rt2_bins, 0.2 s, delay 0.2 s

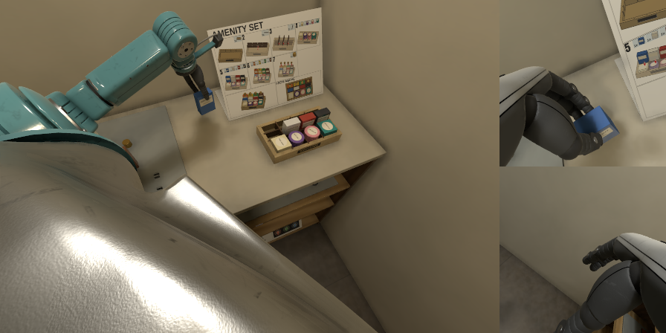R 138 -320 732, 0 0 -100, 88 -48 0, 96, tips 15 -12 123, 21 106 124, 4 106 125. L 406 504 1023, 14 -27 -95, -23 -95 23, 23, tips 16 -27 124, 24 -64 126, 6 -65 125. Base. Head 40 58. Camera 86 44 1469, 40 34 -85, 65 -76 0

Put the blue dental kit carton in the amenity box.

0 128 128 128 128 128 128 0 128 128 128 128 128 128 128 128 128 161 111 129 130 128 118 234 128 128 128 128 128 128 128 128 128 128 128 128 128 128
